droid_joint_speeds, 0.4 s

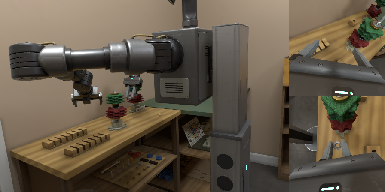R joints 103 41 -112 106 -44 24 -118, 505 -153 163, -10 56 -83, 98 17 0, 26. L joints 93 53 -104 129 -30 -26 -76, 531 155 189, 55 -57 -62, -72 -69 0, 110. Torso joints 720. Base. Camera -313 910 418, 55 -82 -19, -84 -55 -6

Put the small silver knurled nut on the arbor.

[0.31, -0.55, 0.12, -0.47, -0.21, 0.67, -0.25, 0.81, 0.00, 0.00, 0.00, 0.00, 0.00, 0.00, 0.00, 0.00, 0.000, 0.000, 0.000, 0.000]
